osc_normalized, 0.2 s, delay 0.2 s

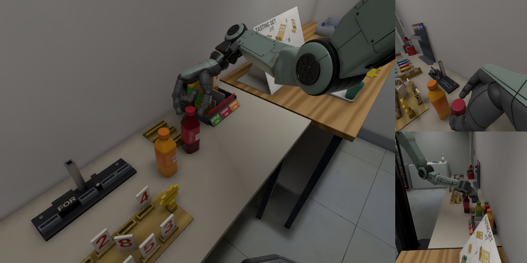R 565 31 163, -45 51 -74, 75 66 0, 26, tips 19 25 148, 20 89 151, 7 53 89, -13 49 80. Base. Camera 112 388 606, 56 -48 -68, -64 -77 2

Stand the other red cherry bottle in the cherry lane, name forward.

[0.000, 0.000, 0.000, 0.000, 0.000, 0.000, 0.71, 0.001, 0.043, 0.000, 0.004, -0.042, 0.000, 0.000, 0.000, 0.000, 0.000, 0.000, 0.000, 0.000, 0.000, 0.000]
